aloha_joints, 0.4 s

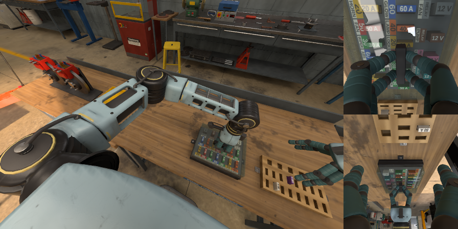R joints 80 80 -81 104 -66 80 18, 427 -303 174, -3 45 -89, -100 -7 0, 112, tips 18 -66 131, 19 66 131, -19 66 131, -19 -66 131. L joints 86 4 -99 86 -93 80 86, 413 -66 88, 0 0 -100, 100 6 0, 8, tips 19 12 129, 19 -12 130, -19 -12 130, -19 13 130. Torso joints 774. Base. Camera 115 34 587, 54 29 -79, 47 -88 0
[1.503, 0.077, -1.726, 1.503, -1.630, 1.401, 1.497, 0.08, 0.019, 0.012, 0.129, 0.019, -0.012, 0.130, -0.019, -0.012, 0.130, -0.019, 0.013, 0.130, 1.398, 1.394, -1.417, 1.820, -1.158, 1.402, 0.317, 1.00, 0.018, -0.066, 0.131, 0.019, 0.066, 0.131, -0.019, 0.066, 0.131, -0.019, -0.066, 0.131, 0.774, 0.000, 0.000, 0.000]

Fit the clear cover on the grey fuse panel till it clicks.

[1.512, 0.078, -1.720, 1.504, -1.620, 1.413, 1.496, 0.00, 0.019, -0.019, 0.108, 0.019, 0.032, 0.092, -0.019, 0.032, 0.092, -0.019, -0.031, 0.092, 1.401, 1.393, -1.415, 1.819, -1.157, 1.406, 0.319, 1.00, 0.018, -0.066, 0.131, 0.019, 0.065, 0.131, -0.019, 0.065, 0.131, -0.019, -0.066, 0.131, 0.773, 0.000, 0.000, 0.000]
